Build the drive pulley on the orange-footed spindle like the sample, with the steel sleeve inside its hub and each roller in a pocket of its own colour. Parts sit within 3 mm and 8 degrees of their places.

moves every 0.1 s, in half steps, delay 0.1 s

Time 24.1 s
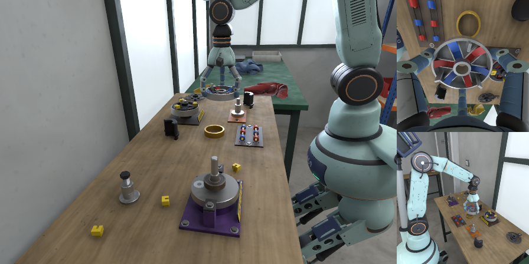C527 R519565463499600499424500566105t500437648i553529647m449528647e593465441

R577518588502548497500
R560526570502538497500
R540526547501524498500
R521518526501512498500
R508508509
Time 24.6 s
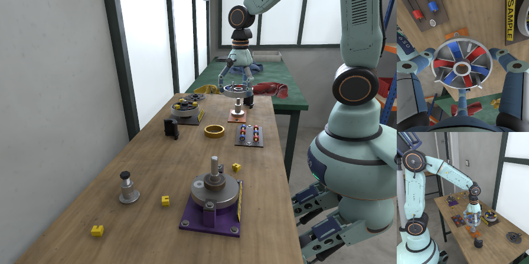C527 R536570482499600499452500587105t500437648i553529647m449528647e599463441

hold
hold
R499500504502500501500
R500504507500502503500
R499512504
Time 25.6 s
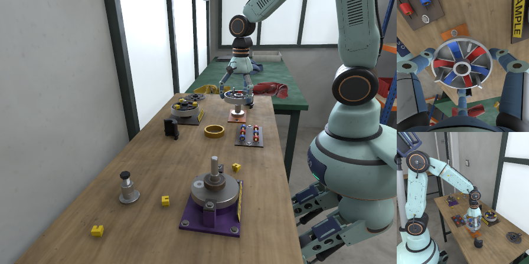C527 R536577483499600500453499588105t500437648i553529647m449528647e596464443

hold
hold
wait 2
R500498497
R500500497
R500506500
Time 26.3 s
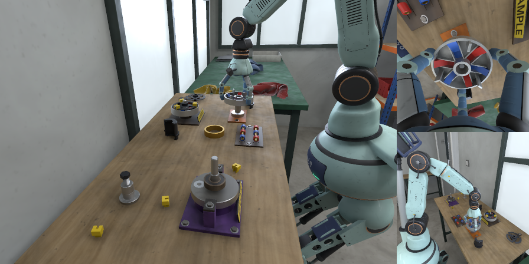C527 R536578483499600500453499588105t500437648i553529647m449528647e595464443

R500510500
R500510500
R500510500
R500508500
R500508500
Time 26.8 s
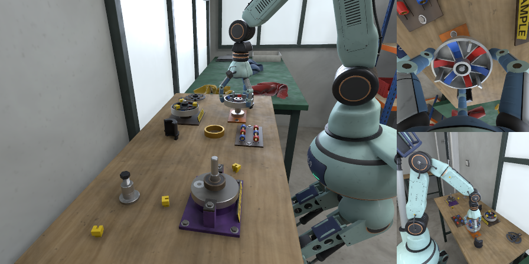C527 R536581483499600500453499588105t500437648i553529647m449528647e594465444

R500510500
R500510500
R500510500i476490498m524492498
R500510500
R500508500
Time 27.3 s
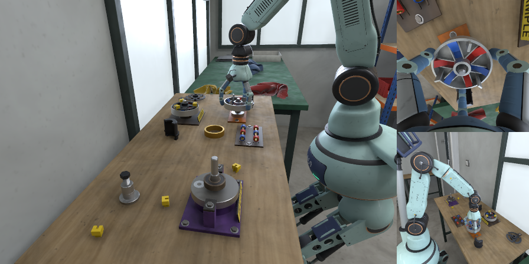C527 R536584483499600500453499588105t500437648i553529647m449528647e592465445

R500508500
R500510500
R500510500
R500508500
R500504500
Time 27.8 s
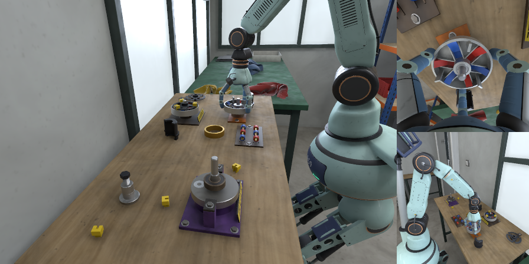C527 R536587483499600500453499588105t500437648i553530647m449528647e590466446

hold
hold
R500502500t500509501i482493500m517494500
Rt500503500i495498500m505498500
Rt500499500i501501500m499501500
Rt500497500i503502500m497502500
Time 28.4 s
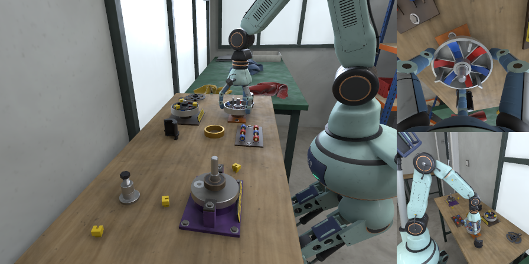C527 R536588483499600500453499588107t500437648i554530647m448529647e590466446

Rt500495500i504503500m495503500
Rt500489499i509506500m489507500
Rt500493499i507504500m491506500
Ri504503500
Rt500501500
hold
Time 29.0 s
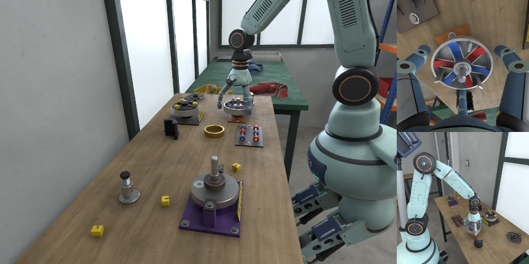C527 R536588483499600500453499588129t500427647i562536647m437536647e590466447

R500498500
R500486500
R500470500
R501446496500502500500
R504430488500508500500
R508438469500524500500
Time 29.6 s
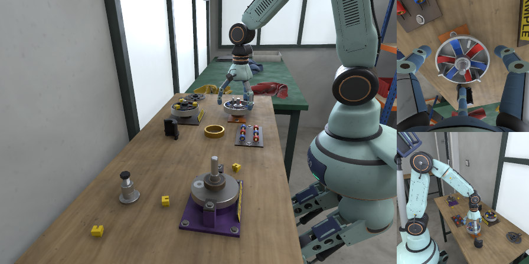C527 R536581483499600500454499589128t500428647i562536647m437536647e594465444

R512458444500542497500
R518480416500564497500
R525500396498580499500
R529522384497588500500
R528542383497590498500
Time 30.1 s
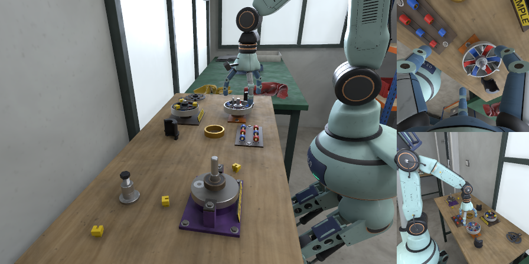C527 R540572465499600501499499600128t500428647i562536647m437536647e609462437

R525558394497582498500
R520560413497568500500
R515548436497550500500
R510530460497530500500
R505514484497514500500
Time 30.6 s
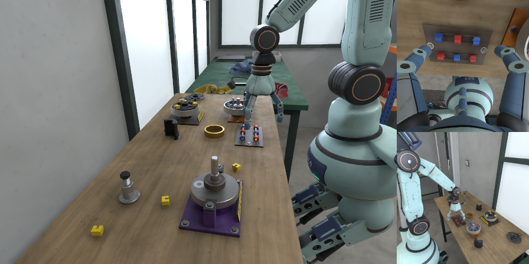C527 R546584439500600501562499579128t500428647i562536647m437536647e609462439

R501504496
hold
hold
Rt500506501i495497501m505497501
Rt500515503i489494502m511494502
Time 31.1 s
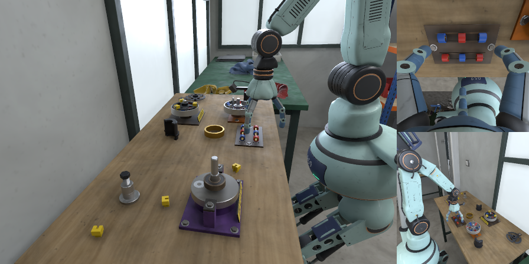C527 R546586437500600500567500575128t500428647i562536647m437536647e608462440

Rt500515503
Rt500515502i489494502m511494502
Rt500515501i489494501m511494501
Rt500515500i489494500m511494500
Rt500515499i489494500m511494500
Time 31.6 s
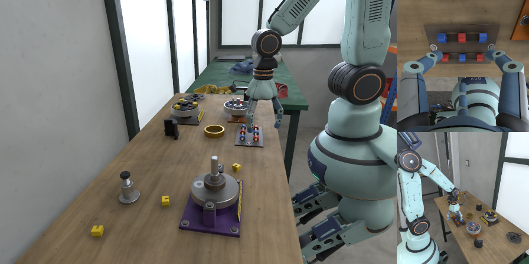C527 R546586437500600500567500575090t500451650i547527649m453527650e608462440

Rt500515499i490494500m511494500
Rt500516498i490494499m510494499
Rt500514498i490494499m508495499
Rt500512498i491494499
Rt500507498i492495499m504498498
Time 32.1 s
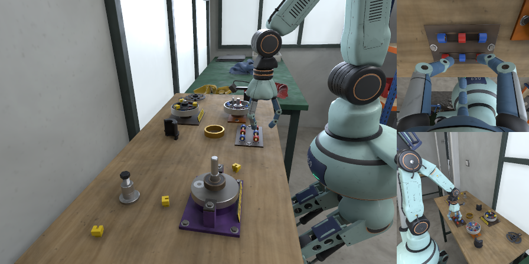C527 R546586437500600500567500575052t500474648i532519649m467519649e608462440

Ri494496498m503498498
Ri492496499
Ri493496499
Ri494497500
Ri495497499
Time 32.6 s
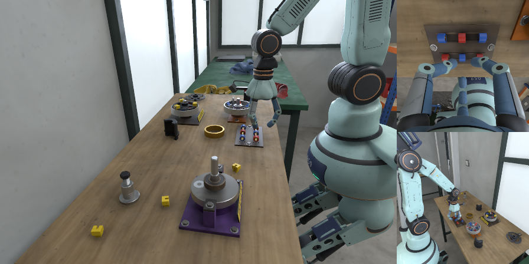C527 R546586437500600500567500575038t500479646i522513647m470517647e608462440

hold
hold
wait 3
R498506499
R497514498
R496522499
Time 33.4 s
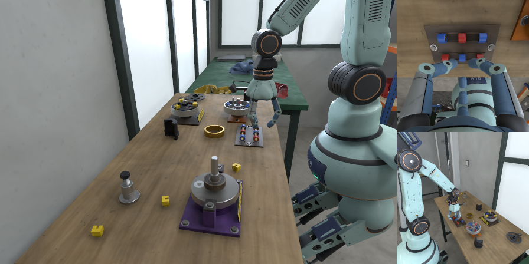C527 R546587437500600500567500575035t500479646i518510646m470517647e607462440

R498526499
R500524500
R502516501
hold
R500502500
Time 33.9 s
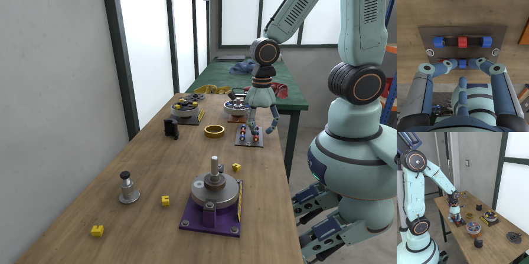C527 R546592437500600500566500575035t500479646i518510646m470517647e602463439

hold
hold
Rt500505500i497498500
hold
Rt500505500
Ri497498500
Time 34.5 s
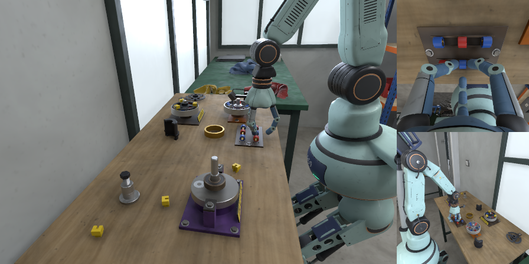C527 R546593437500600500566500575030t500483646i516509646m470517647e601463439

hold
hold
Ri497498500
Rt500502500i496498500
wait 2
Rt500503500i497498498
Ri499498498
R500498500
